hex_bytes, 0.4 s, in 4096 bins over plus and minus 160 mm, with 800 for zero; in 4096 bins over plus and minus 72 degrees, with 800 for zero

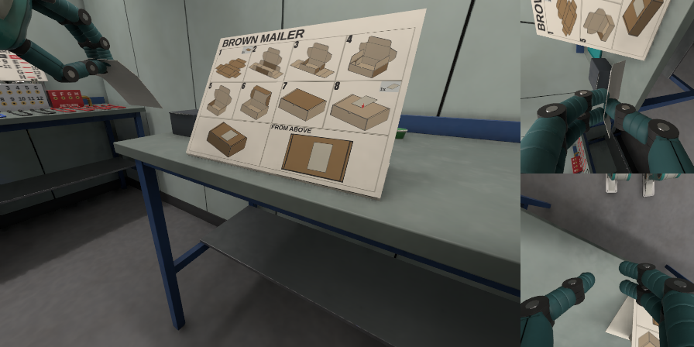R 237 -20 148, -2 100 0, -100 -2 7, 26, tips 0 -22 145, 12 21 147, -12 21 147. L -242 -32 356, 21 42 88, -9 91 -41, 0, tips 0 5 145, 12 -6 147, -12 -7 146. Base. Head 4 22. Camera 156, 0 38 93, 100 0 0

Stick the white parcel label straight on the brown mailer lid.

800800800800800800CB1800800800800800800800800800800800800800800800FFF8008008008008008008008008006CD53C7FB800800
